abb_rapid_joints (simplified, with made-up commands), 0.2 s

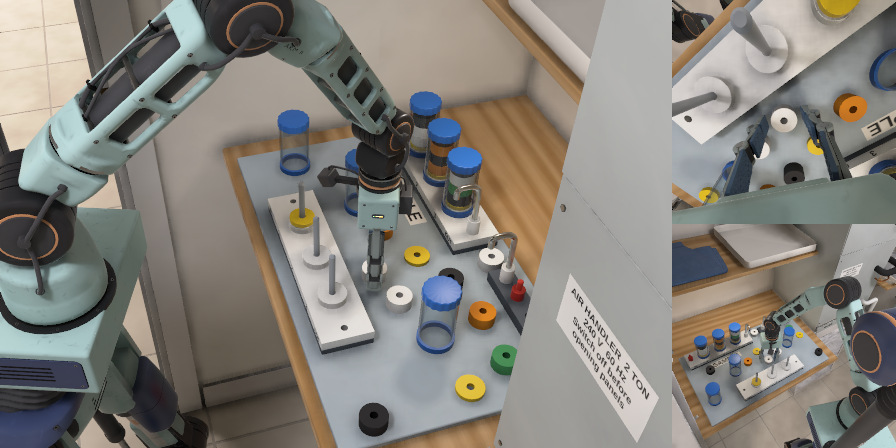R joints -13 43 20 107 -25 34 49, 448 232 40, 0 0 -100, 0 100 0, 58. Torso joints 424. Base. Camera 430 -692 989, -4 73 -68, 100 6 1
MoveAbsJ [-12.9,42.9,20.5,106.9,-24.8,34.4,49.0], v10, fine, tool0;
g_MoveTo 58.1;
Set_torso [423.7];
Set_base [0.0,0.0,0.0];

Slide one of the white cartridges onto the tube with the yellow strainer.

MoveAbsJ [-12.8,42.9,20.5,106.9,-24.8,34.4,49.0], v10, fine, tool0;
g_MoveTo 37.1;
Set_base [0.1,-0.2,0.0];
